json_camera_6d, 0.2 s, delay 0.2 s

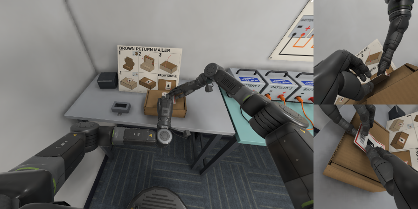R 177 -26 712, 5 69 72, -96 -16 22, 32, tips 55 104 74, 27 144 96, 8 156 98, -17 145 96, -40 124 84. L 66 -15 650, 10 -32 94, -5 95 32, 9, tips 16 -34 124, 21 -58 125, 4 -57 125, -12 -54 121, -28 -56 109. Base. Camera 562, 0 -68 -73
{"right": {"position": [0.177, -0.026, 0.712], "rotation": [-0.272, 0.708, -0.652, -0.961, -0.162, 0.225], "gripper": 0.032, "thumb": [0.055, 0.104, 0.074], "index": [0.027, 0.144, 0.096], "middle": [0.008, 0.156, 0.098], "ring": [-0.017, 0.145, 0.096], "little": [-0.040, 0.124, 0.084]}, "left": {"position": [0.066, -0.015, 0.650], "rotation": [0.994, 0.075, -0.079, -0.046, 0.945, 0.323], "gripper": 0.009, "thumb": [0.016, -0.034, 0.124], "index": [0.021, -0.058, 0.125], "middle": [0.004, -0.057, 0.125], "ring": [-0.012, -0.054, 0.121], "little": [-0.028, -0.056, 0.109]}, "base": [0.000, 0.000, 0.000]}

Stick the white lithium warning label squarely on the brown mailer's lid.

{"right": {"position": [0.179, -0.021, 0.716], "rotation": [-0.280, 0.701, -0.656, -0.955, -0.133, 0.266], "gripper": 0.017, "thumb": [0.056, 0.104, 0.074], "index": [0.027, 0.143, 0.096], "middle": [0.003, 0.143, 0.112], "ring": [-0.018, 0.144, 0.098], "little": [-0.040, 0.125, 0.083]}, "left": {"position": [0.065, -0.005, 0.637], "rotation": [0.994, 0.076, -0.082, -0.046, 0.945, 0.323], "gripper": 0.006, "thumb": [0.016, -0.038, 0.123], "index": [0.021, -0.058, 0.125], "middle": [0.004, -0.058, 0.125], "ring": [-0.012, -0.054, 0.121], "little": [-0.028, -0.056, 0.109]}, "base": [0.000, 0.000, 0.000]}
